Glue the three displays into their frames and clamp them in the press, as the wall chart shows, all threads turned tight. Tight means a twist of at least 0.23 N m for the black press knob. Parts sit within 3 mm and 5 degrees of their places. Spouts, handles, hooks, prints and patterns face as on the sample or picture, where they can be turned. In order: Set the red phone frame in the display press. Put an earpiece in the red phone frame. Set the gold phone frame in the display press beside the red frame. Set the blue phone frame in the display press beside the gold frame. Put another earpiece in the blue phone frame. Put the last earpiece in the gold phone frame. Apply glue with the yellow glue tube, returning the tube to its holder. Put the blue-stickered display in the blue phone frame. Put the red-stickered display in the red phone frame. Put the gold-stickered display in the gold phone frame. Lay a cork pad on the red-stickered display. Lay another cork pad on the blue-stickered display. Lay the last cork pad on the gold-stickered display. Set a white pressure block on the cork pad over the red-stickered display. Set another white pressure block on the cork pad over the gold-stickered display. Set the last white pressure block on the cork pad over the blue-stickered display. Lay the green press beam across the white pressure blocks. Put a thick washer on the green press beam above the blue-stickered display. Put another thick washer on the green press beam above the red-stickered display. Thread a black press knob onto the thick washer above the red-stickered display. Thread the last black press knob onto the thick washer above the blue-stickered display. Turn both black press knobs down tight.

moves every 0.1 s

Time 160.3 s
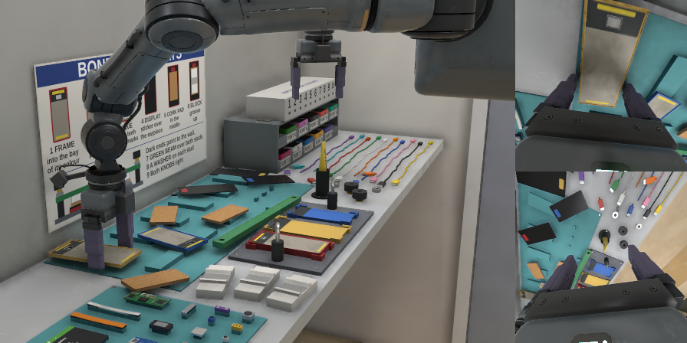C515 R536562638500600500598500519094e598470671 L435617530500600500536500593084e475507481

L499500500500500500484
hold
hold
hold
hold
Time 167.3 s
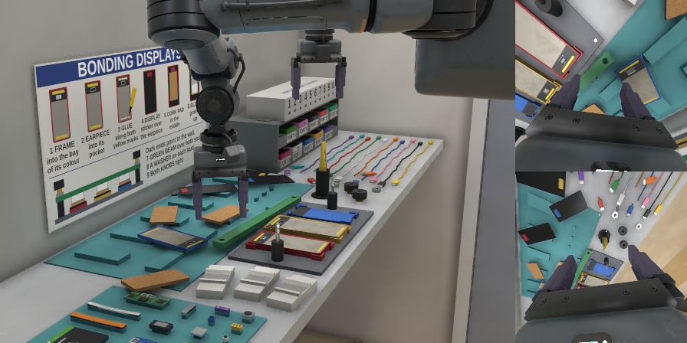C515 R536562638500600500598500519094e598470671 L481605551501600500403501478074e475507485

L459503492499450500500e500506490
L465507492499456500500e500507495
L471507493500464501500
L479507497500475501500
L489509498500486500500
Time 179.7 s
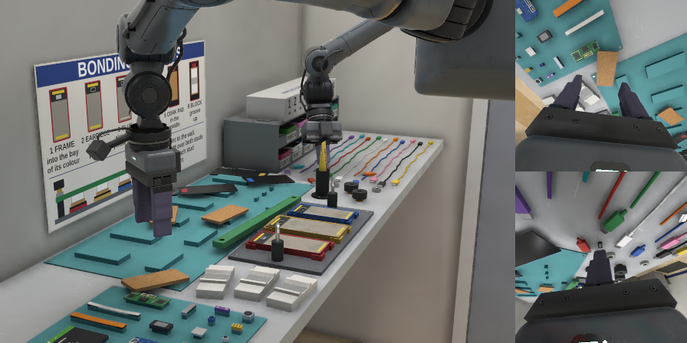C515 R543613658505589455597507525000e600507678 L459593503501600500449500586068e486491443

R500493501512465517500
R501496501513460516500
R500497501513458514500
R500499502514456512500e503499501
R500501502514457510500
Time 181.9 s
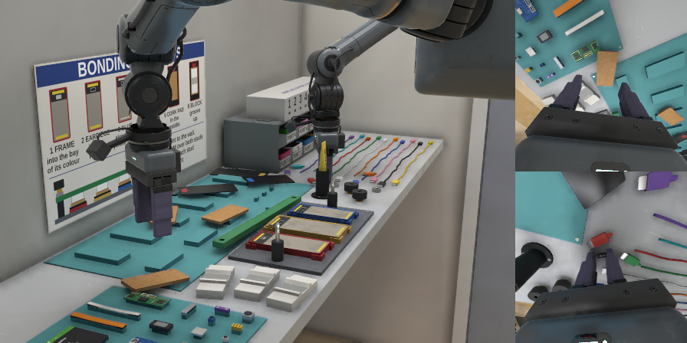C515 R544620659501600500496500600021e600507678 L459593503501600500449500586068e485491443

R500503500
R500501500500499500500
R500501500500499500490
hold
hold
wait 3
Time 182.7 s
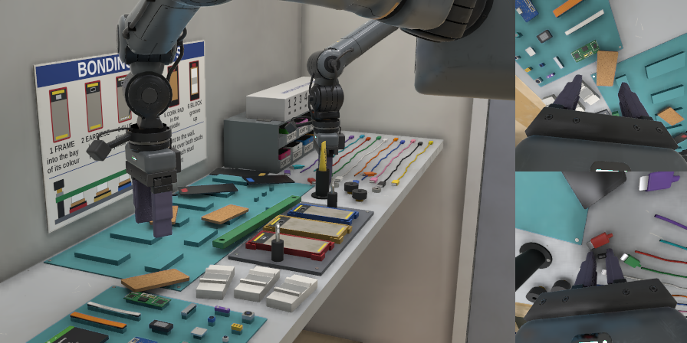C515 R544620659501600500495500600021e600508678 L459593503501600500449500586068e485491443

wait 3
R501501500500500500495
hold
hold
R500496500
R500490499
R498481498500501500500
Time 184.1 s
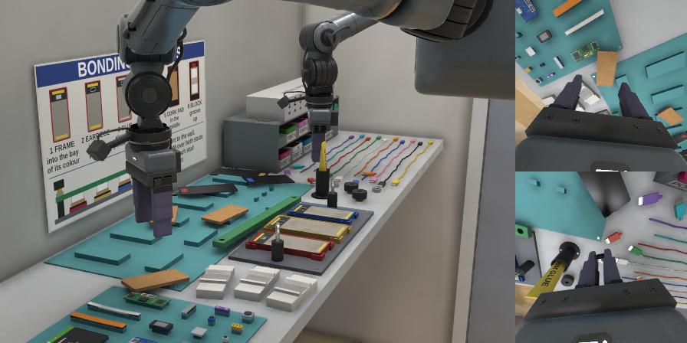C515 R537602649500600500503500600014e596501677 L459593503501600500449500586068e485491443

R476489456500509500500
R479495454500510500500
R483501452500510500500
R486504451499510500500e461503483
R490508450499510500500
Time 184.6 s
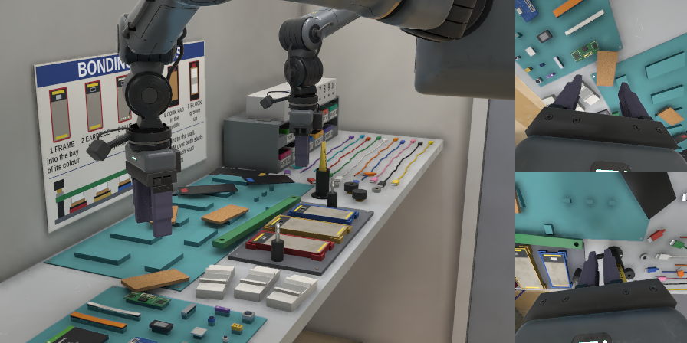C515 R527600626501600500519500598014e574501670 L459593503501600500449500586068e485491443

R493511451500510500500
R498514451500509500500
R501515453500508500500
R502516461500507500500
R503516470500506501500
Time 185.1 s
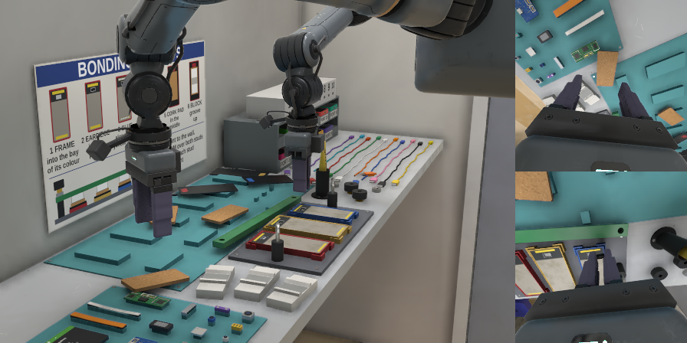C515 R525607600501600500536500593014e556510657 L459593503501600500449501586068e485491443

R503514482
R502510491500501500500
R500505497
R500502499
hold
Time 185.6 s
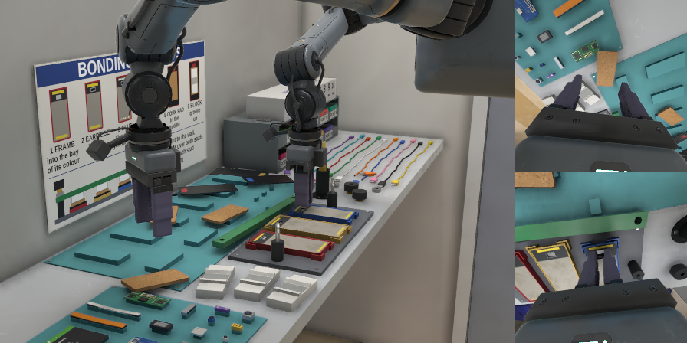C515 R526612592500600500540500592014e553514653 L459593503501600500449500586068e485491443

hold
R500500500500501500500
hold
hold
R500501501
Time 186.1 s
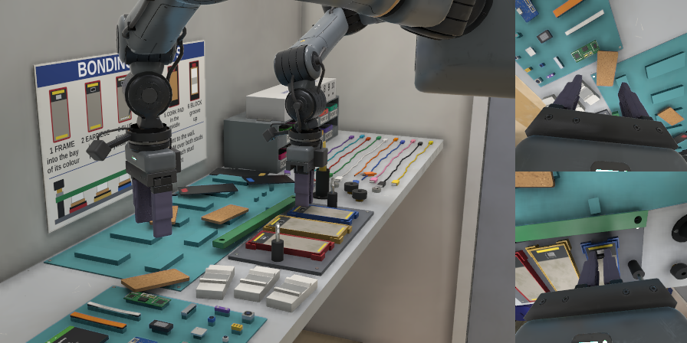C515 R526613592500600500541500591014e553514653 L459593503501600500449500586068e485491443

R500503501
R500505500
R500506499
R500505500
R500504500500500500510
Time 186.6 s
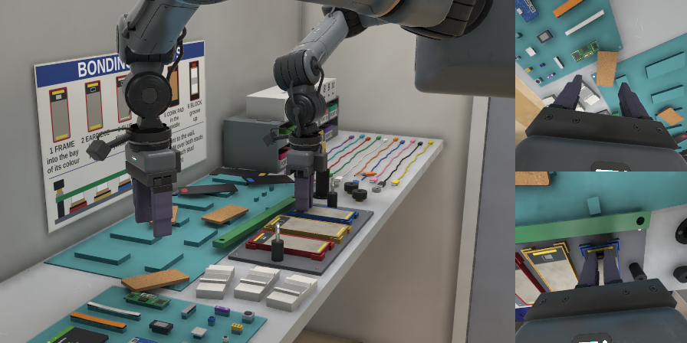C515 R526615592500600500541500591014e553515653 L459593503501600500449500586068e485491443

R500502501500500500505
hold
hold
R500501500
hold
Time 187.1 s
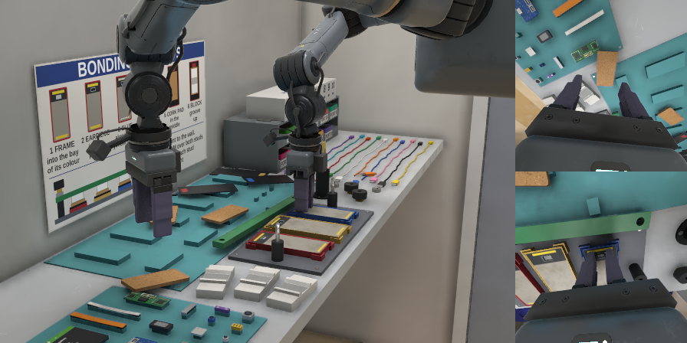C515 R526615593500600500541500591020e553516653 L459593503501600500449500586068e485491443

hold
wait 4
R500496500e498494500
R498491502
R490486509500496500500
R482484516500492500540
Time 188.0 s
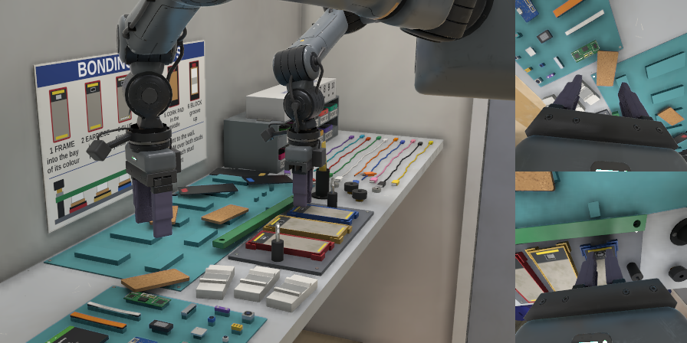C515 R524612594500600500538500592019e553512654 L459593503501600500449500586068e486491443

R473486525500489500540
R465489531500487500540
R461492534500485500540
R460493535500484500536
R461496536500483500500e494489495
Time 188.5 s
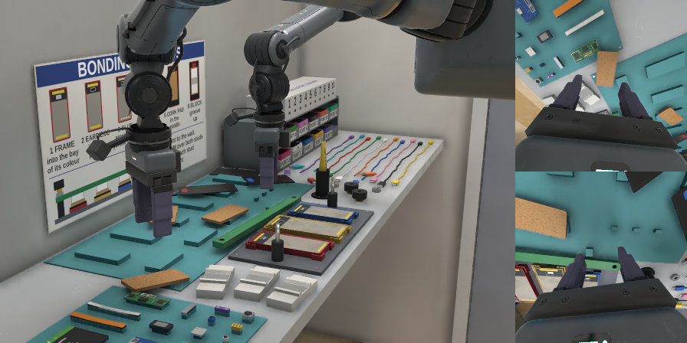C515 R505606611501600500513500599066e554505656 L459593503500600500449500586068e485491443

R460498536500483500500e490491491
R460500536500484500500e487496488
R461502535500484500500e485499484
R466506530500486501500e485503484
R473509525500489501500e486506484
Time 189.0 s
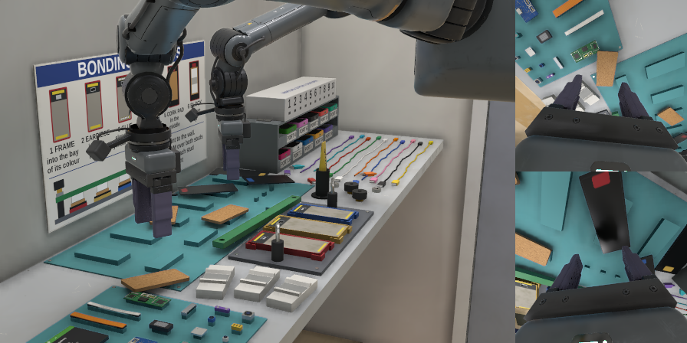C515 R484607630501600500483501599074e547504648 L459593503501600500449500586068e486491443

R483509516500493501500
R492509508501496500500
R497506503
R499503501
hold
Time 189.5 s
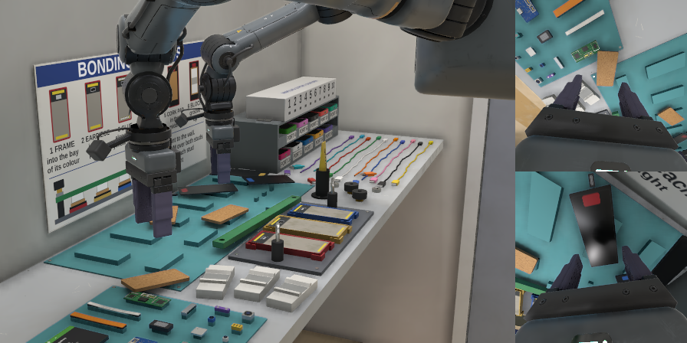C515 R479610635501600500476500597074e543506643 L459593503501600500449500586068e485491443

hold
hold
hold
hold
R500505500
R500509500500499500500
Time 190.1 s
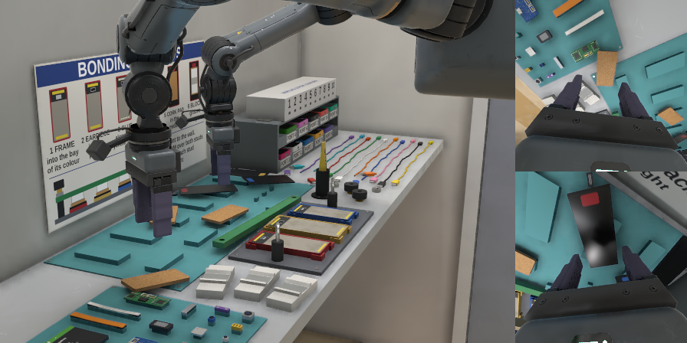C515 R479612635501600500476500597074e543507643 L459593503501600500449500586068e485491443

R500513500
R500514500
R500511499
R500506499
R500503500
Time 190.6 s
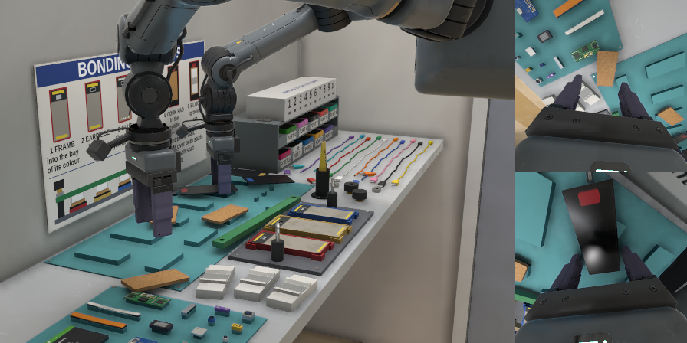C515 R479617635501600500475500597074e542510642 L459593503501600500449500586068e485491443

R500502500500500501485
hold
hold
hold
hold
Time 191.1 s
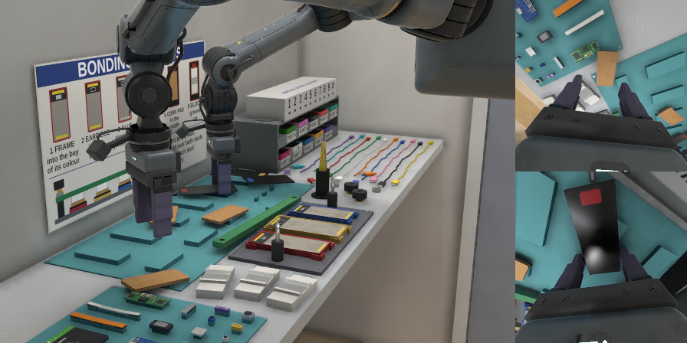C515 R479617634500600499475501597062e543510642 L459593503501600500449500586068e485491443

hold
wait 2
R500502502501500500496
hold
hold
R500498502
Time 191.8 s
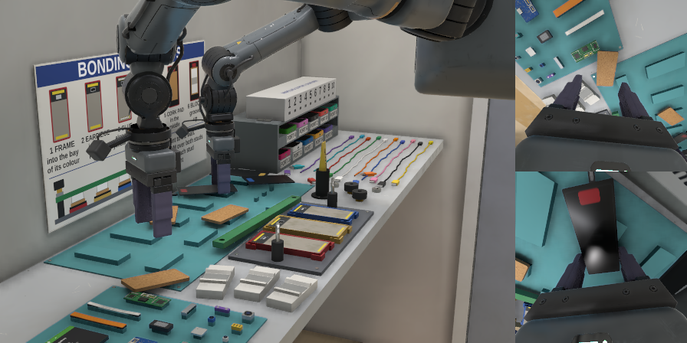C515 R479617635500600499474501597062e543510642 L459593503501600500449500586068e485491443

R501494501501502500500
R503489498500508500500
R505487495500516500500
R508491492500525500500
R510496490500531500500
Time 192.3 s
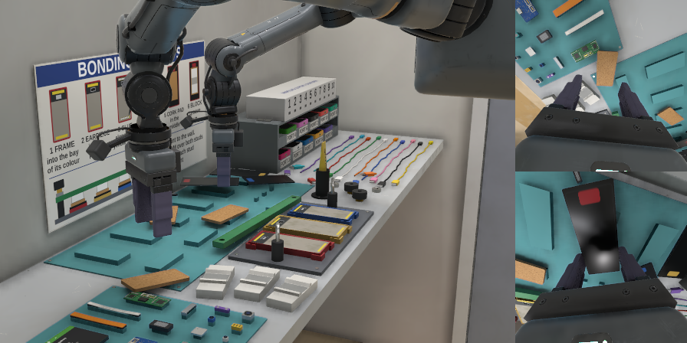C515 R482612632500600500505500600062e545508646 L459593503501600500449500586068e485491443

R510501490500530499500
R508503492500525500500
R506504494500518500500
R504504496500511500500
hold
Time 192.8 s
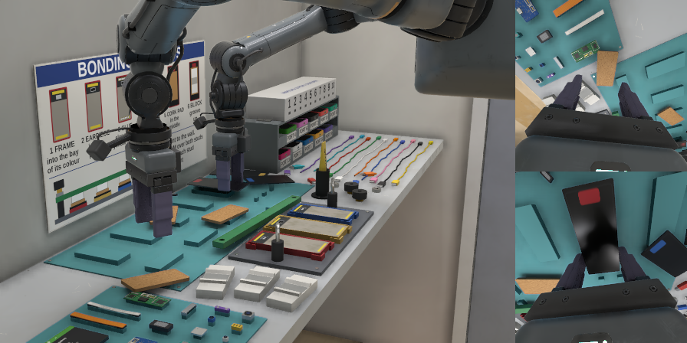C515 R485614629500600500540500592062e548512649 L459593503501600500449500586068e485491443

R500501500500501500500
hold
hold
hold
R500501500499499500500
R500503500
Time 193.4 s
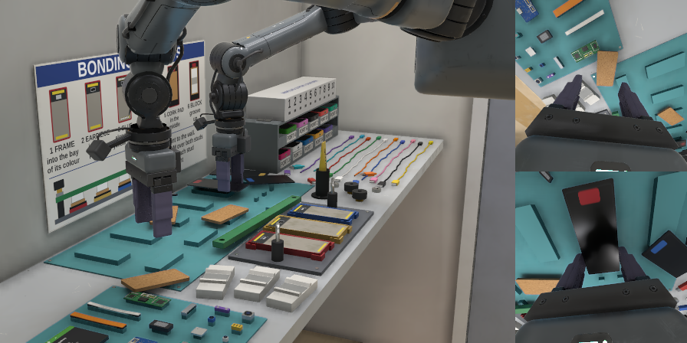C515 R485614629500600499540501592062e548512649 L459593503501600500449500586068e485491443

R500504500499499501500
R500504500
R500505501
R500506500
R500504500
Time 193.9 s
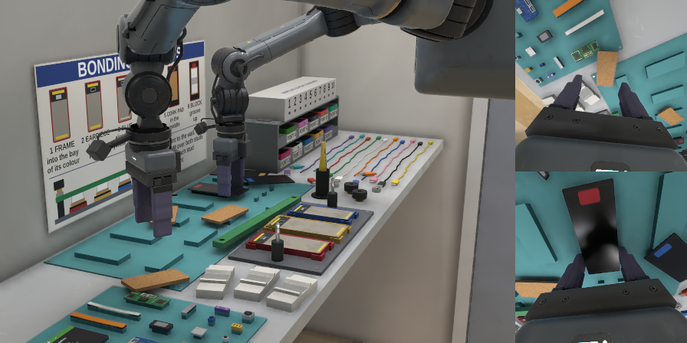C515 R485617629499600498539502592062e548514649 L459593503501600500449500586068e485491443

R500502500500501500510
R500502500500500500506
hold
R500502500500500500500
R500501500
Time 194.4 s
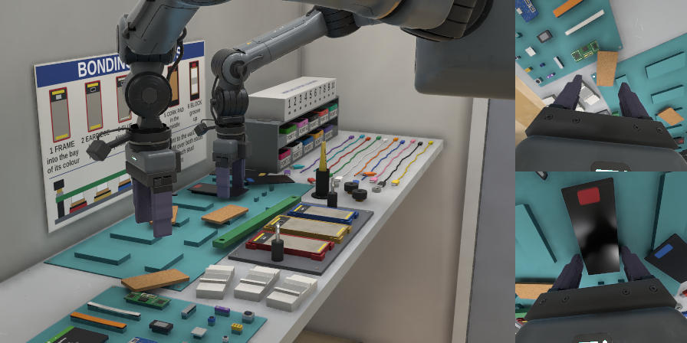C515 R485617629499600499539501592071e548515648 L459593503501600500449500586068e485491443

hold
hold
hold
R500496500
R499491500500502500500
R493486500501510503500
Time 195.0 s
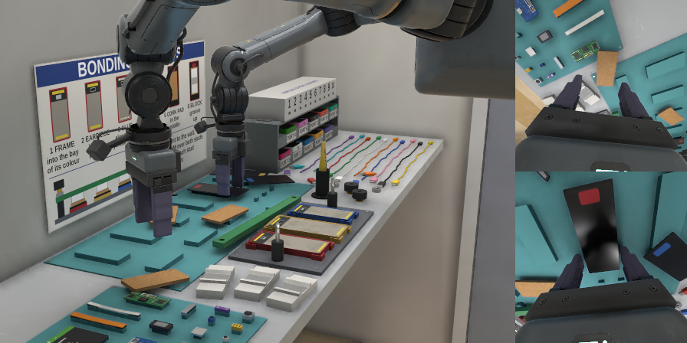C515 R485615629499600499540502591068e548513649 L459593503501600500449500586068e485491443

R486484500502519506460
R480486500502528509460
R475488500502535512460
R473490500501539514460e502502501
R472491500498540516460
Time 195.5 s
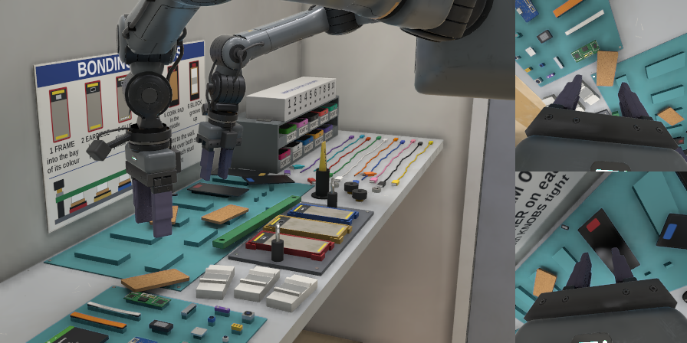C515 R475608629484599506578509562039e549514650 L459593503501600500449500586068e485491443

R474494499496541518468
R478497498494541518500
R478501497492539519500
R477505498491536519500
R477509501493527515500
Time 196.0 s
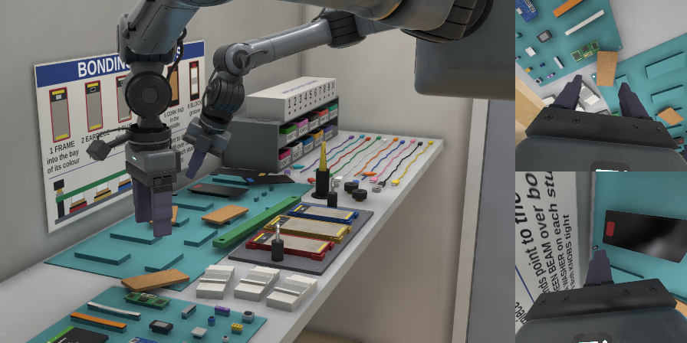C515 R461607628460590517590542490000e551523650 L459593503501600500449500586068e486491443

R478511504495518510500
R485511503497510506500
R493510501498504503500
R498506501
R500503500
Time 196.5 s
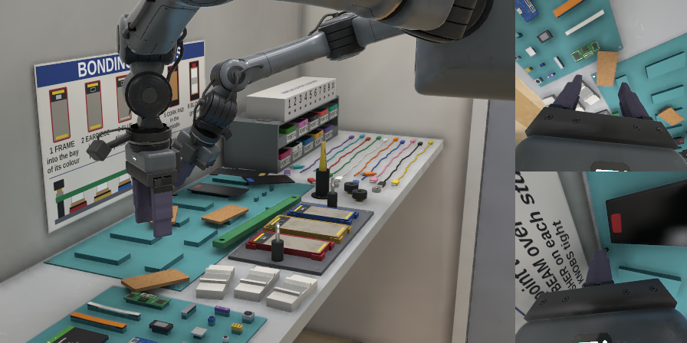C515 R453612629453585522578552465000e550528646 L459593503501600500449500586068e486491443

hold
hold
hold
R498504501
R496508502500500501500
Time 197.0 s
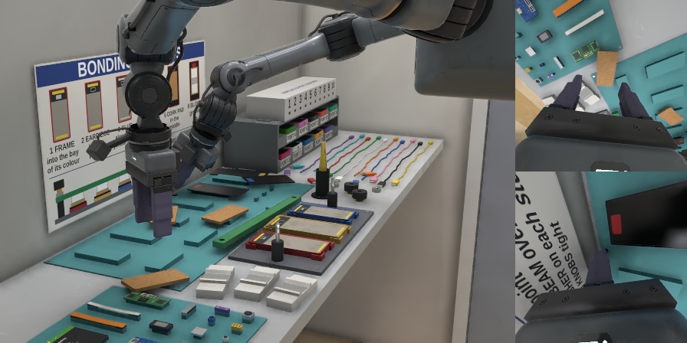C515 R452614629452585521578552465000e550529646 L459593503501600500449500586068e486491443

R496511502
R496510502
R496507502
R498504501
R501503499
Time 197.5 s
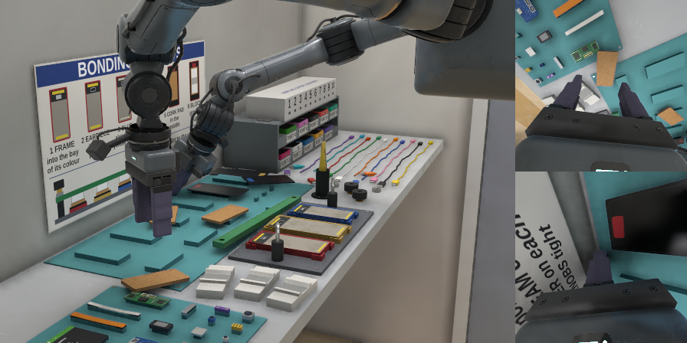C515 R451617630452585521577553465000e549531644 L459593503500600500449500586068e486491443

R504503498
R509503495
R512503493e504499505
R514503492e505498506
R516503492
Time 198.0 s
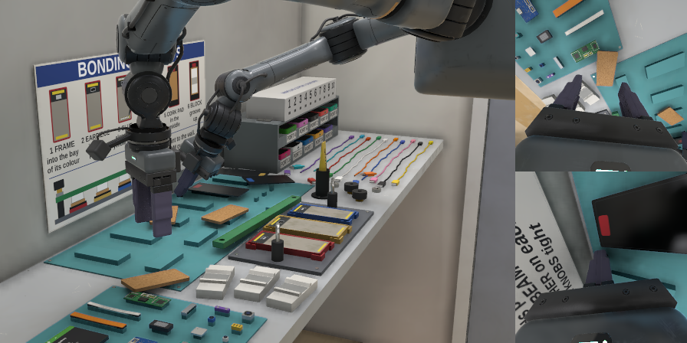C515 R455617628451585522577553465000e551530646 L459593503501600500449500586068e485491443

R517503491
R517503491
R515503491
R513503493
R510503495
